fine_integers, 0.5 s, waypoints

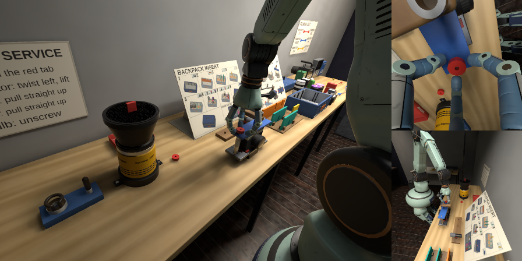R 305 -208 961, 0 0 -100, -61 79 0, 36, tips 0 -26 147, 22 13 146, -23 13 147. Base. Camera 35 284 1278, 59 -60 -53, -68 -73 7
30473,-20767,96094,10117,-29711,65,3615,0,-2596,14685,2245,1324,14646,-2285,1282,14665,0,0,0

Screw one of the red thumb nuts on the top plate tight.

30477,-20776,95889,10036,-29742,68,3663,0,-2593,14689,2192,1309,14599,-2276,1271,14670,1,2,0
